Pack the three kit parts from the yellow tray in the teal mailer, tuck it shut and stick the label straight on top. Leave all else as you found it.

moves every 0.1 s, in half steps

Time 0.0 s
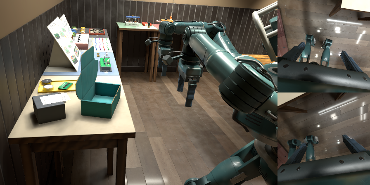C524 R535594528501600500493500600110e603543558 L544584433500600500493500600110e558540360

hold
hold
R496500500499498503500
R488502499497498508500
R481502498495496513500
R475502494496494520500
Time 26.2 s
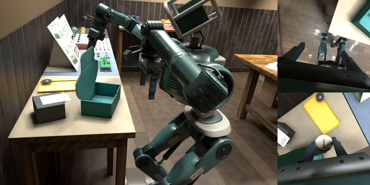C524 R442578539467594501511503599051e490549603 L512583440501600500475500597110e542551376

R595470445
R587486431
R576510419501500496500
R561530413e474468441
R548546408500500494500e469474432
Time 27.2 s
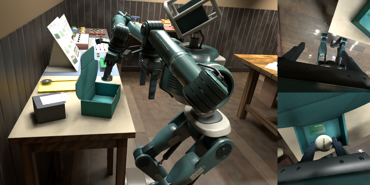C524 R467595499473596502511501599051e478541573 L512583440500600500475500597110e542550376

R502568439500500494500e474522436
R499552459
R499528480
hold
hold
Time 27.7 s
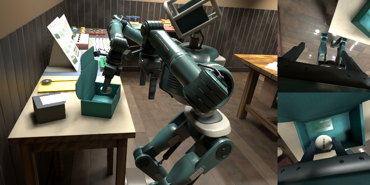C524 R467607490476597503511500599051e474544562 L512583440500600500475500597110e542551376

hold
hold
R500518500
R499540498499500498500
R501568498
R499582498
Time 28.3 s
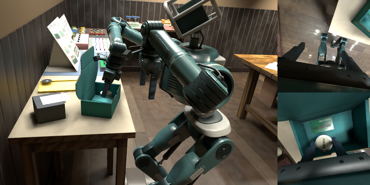C524 R467614489476597503511500599051e472548562 L512583440500600500475500597110e542551376

R500578500
R500560500
R502536499
R500520500500500500510
R500508500500500500509
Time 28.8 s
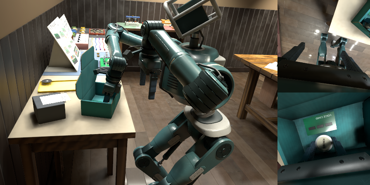C524 R467628489476597502511500599052e470555560 L512583440500600500475500597110e542551376

hold
hold
hold
hold
R500482500
R499460504
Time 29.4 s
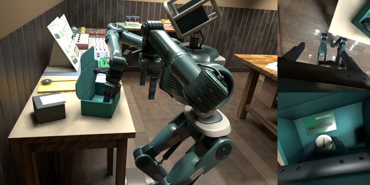C524 R467626489476597503511500599060e470555560 L512583440501600500475500597110e542551376

R502434522501500502500e516462529
R504422546e523456556
R506428575501500502500
R507444594501500502506
R504460605501500502500
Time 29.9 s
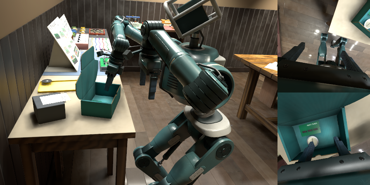C524 R469609506475597502511500599064e476547576 L512583440500600500475500597110e542551375

R500468608
R495478611502500501500e555516611
R491484612e562526607
R483488612502500501500e567538602
R474492609e568548591
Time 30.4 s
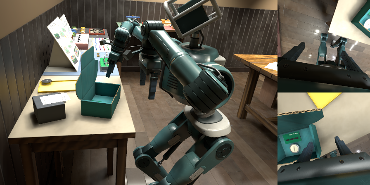C524 R466604534474596503511500599066e491553605 L512583440500600500475500597110e542551375

R460500604501500502500e566552575
R446504600e560548560
R430510587
R418512574502500501500
R407518554
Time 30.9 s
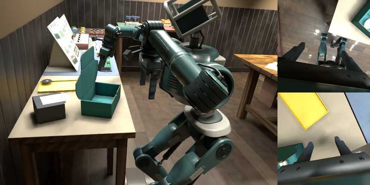C524 R450606557473596503510500599066e504564619 L512583440500600500475500597110e542550375

R396520536501500504500
R389522518
R388520506e452482461
R386520494501500504500
R386518485
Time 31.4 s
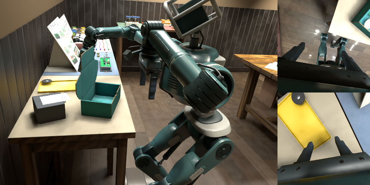C524 R422611561471596504510499599066e494562612 L512583440500600500475500597110e542551376

R387520479499500504500
R387518473500500506500
R388516468500500506500
R389516466500500506500
R391516465500502506500
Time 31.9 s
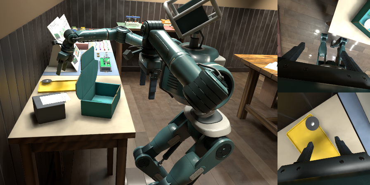C524 R393616556468595504511500599066e478563593 L512583440500600500475500597110e542551376

R395516464500502506500
R413514468500500506500
R435514474
R462510483
hold
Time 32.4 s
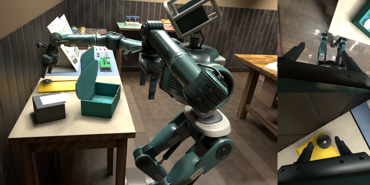C524 R377619551466594504511500599066e468568569 L512583440500600500475500597110e542551376

R497500495
hold
hold
R499510498501500502500
R499520498
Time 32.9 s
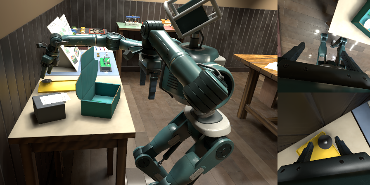C524 R376620550464593504511500599066e468569569 L512583440500600500475500597110e542551376

R500532500
R499538498499500502500
R500534500
R500522500
R500512500
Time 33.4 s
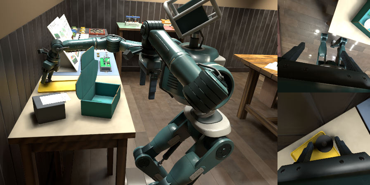C524 R376627550463593504511500599066e468572570 L512583440500600500475500597110e542551376

hold
R500500500
R502498499500500500460
R500498500500500500460
R500500500500500500460
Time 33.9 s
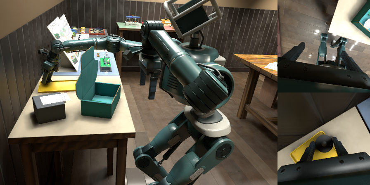C524 R376628550463593504511500599053e468572571 L512583440500600500475500597110e542551376

R500500500500500500460
R500500500500500500490
R500500500500500500490
R500500500500500500490
R500500500
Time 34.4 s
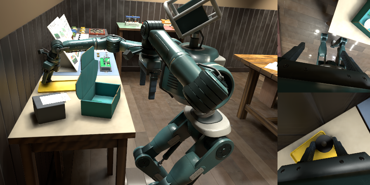C524 R376628550463593504511500599052e468572571 L512583440500600500475500597110e542551376

hold
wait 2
R500488500
R504472501499502498500
R528454505499512496500
R556444510500522494500
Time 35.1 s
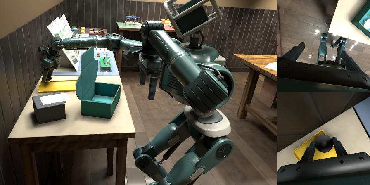C524 R378623550465593505514500599052e469569573 L512583440501600500475500597110e542551376

R583444515500528492500e532446572
R598452517501530489500
R604458517501530487500
R606460517501528487500
R608464514501526489500
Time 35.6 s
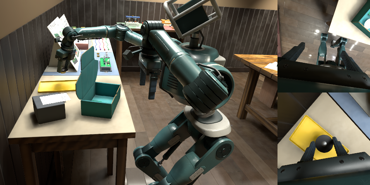C524 R402610554474596513538498592052e478558590 L512583440501600500475500597110e542551376

R609466512502524491500
R610468508502524493500
R609470504502524493500e538482541
R610472499503522495500
R609476495503522495500
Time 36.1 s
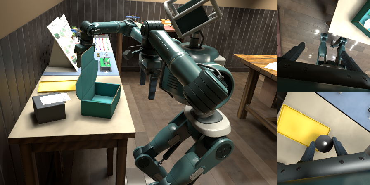C524 R430602555482596519557495582052e488554603 L512583440501600500475500597110e542551376

R608480487501522498500
R608482479502522499500
R605488465504520501500
R597494451504522501500e495472481
R581502432503522503500e480462458
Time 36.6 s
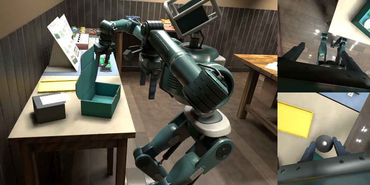C524 R454598550485596524569493572052e492551605 L512583440501600500475500597110e542551376

R565510418503524505500e466458435
R540516404502524506500e453462411
R520520397502526506500e449468396
R501524396502528508500e453476386
R489528399501528510500e459486387
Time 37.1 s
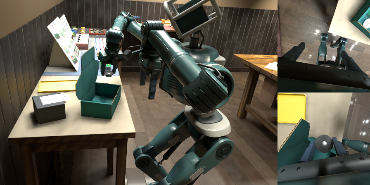C524 R466602524485594531585496552052e481542582 L512583440500600500475500597110e542551376

R482526420500524508500e471496408
R485520444500518506500
R491512473
R495504491
hold
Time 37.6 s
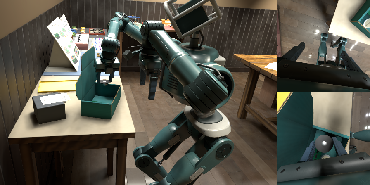C524 R463606512485593533592500540052e476541567 L512583440500600500475500597110e542551376

hold
R501518496500502500500
R502538493
R502566493498500499500
R501580496498500499500
